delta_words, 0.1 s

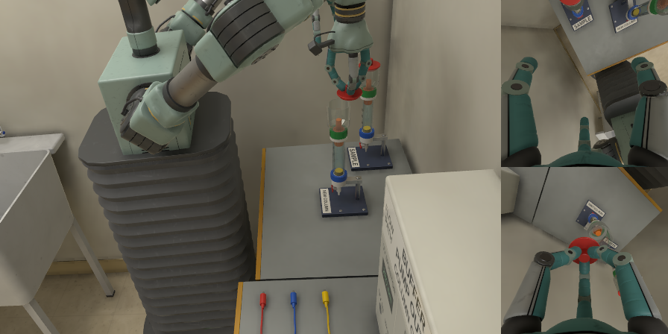R 161 474 896, 0 100 0, -1 0 100, 12, tips 0 -14 146, 12 7 146, -12 7 146. L 111 434 1157, 0 100 0, 3 0 -100, 142, tips 0 82 147, 71 -41 147, -71 -41 147. Base. Camera 844, -7 60 80, 99 12 0

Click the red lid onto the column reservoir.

R left 17 up 6 away 27 tipaway 0 close 12t500511495i487492492m514492492 L right 0 B500500500
